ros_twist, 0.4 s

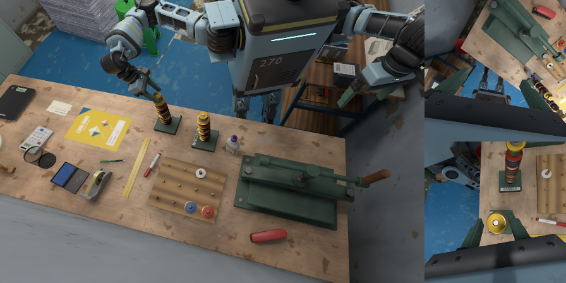R 86 -547 252, 12 50 -86, 97 -23 0, 52. L 427 61 496, 0 0 -100, 0 -100 0, 110. Base. Camera 694 -418 985, -42 7 -91, 20 98 -1

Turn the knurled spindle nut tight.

right_twist: {linear: {x: 0.001, y: -0.002, z: -0.003}, angular: {x: -0.66, y: 0.16, z: -0.02}}
right_gripper: {position: 0.052}
left_twist: {linear: {x: 0.000, y: 0.000, z: 0.000}, angular: {x: 0.00, y: 0.00, z: 0.00}}
left_gripper: {position: 0.110}
cmd_vel: {linear: {x: 0.000, y: 0.000}, angular: {z: 0.000}}
